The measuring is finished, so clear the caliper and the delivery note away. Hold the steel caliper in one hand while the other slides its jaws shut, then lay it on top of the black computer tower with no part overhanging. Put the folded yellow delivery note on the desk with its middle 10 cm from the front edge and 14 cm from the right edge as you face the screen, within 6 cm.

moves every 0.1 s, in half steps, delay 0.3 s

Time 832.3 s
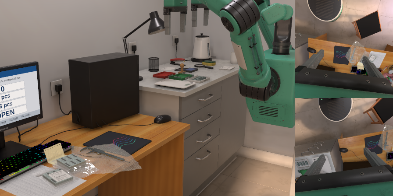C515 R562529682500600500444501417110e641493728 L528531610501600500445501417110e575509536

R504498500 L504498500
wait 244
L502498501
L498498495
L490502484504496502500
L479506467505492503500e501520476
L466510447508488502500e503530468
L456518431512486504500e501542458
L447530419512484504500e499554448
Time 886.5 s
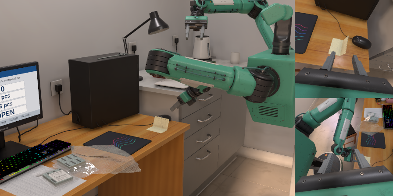C515 R557545693483570430403500524060e654508763 L535632685441571540555499583048e513558596

hold
hold
hold
hold
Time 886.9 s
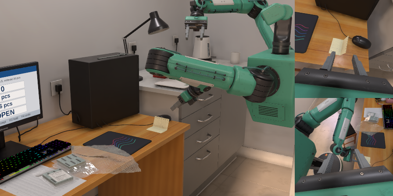C515 R557545693483570430403500524060e654508763 L535632684441571539555499583048e514557596

hold
hold
hold
hold
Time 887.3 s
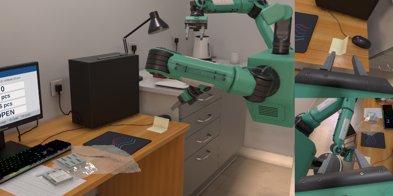C515 R557545693483570430403500524060e654508763 L535632684441571539555499583048e514557596

done
